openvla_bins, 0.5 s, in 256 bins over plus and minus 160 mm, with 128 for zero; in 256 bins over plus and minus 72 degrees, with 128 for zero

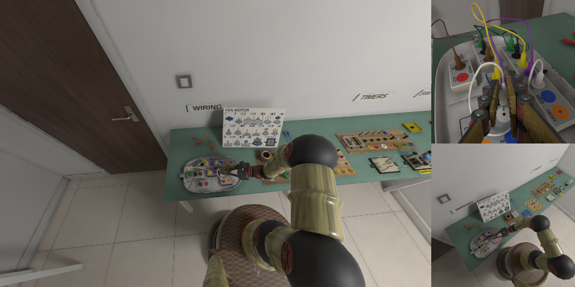R 38 172 905, -85 8 51, 25 -80 54, 11. Base. Camera 937, 0 -56 -83

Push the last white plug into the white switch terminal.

125 133 137 128 128 128 18 128 128 128
